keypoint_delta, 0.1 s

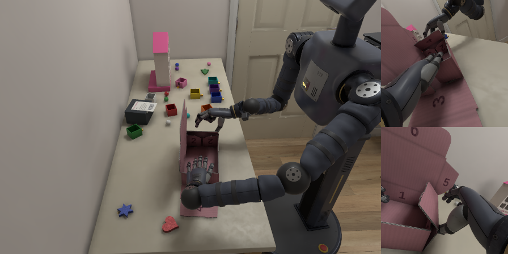R 53 766 962, -55 82 -17, -83 -50 26, 70, tips 13 3 124, 24 88 126, 6 88 125, -10 40 66, -21 39 59. L 42 848 721, 18 91 38, 1 39 -92, 28, tips 51 -105 74, 26 -143 97, 4 -154 102, -17 -142 101, -40 -123 84. Base. Camera 849, -1 62 79, 100 2 0

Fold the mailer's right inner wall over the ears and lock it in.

R496500495505503501497499502t503500500i500500500m500500500r500500500l500500500 L497521501517499492514497501t500501502i500500500m500500500r499497496l500500501 B500500500
